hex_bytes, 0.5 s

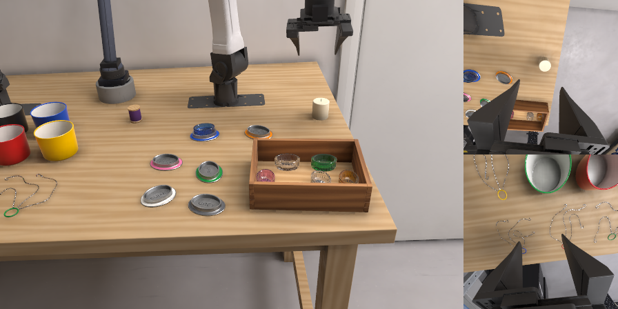R -634 359 656, 0 100 7, 100 0 3, 75. L 172 310 889, 3 100 -1, 99 -3 -14, 75. Camera 475, -3 54 84, 100 5 0

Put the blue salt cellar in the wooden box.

8008008008008008000005F93D88A37FC7D8CB6000
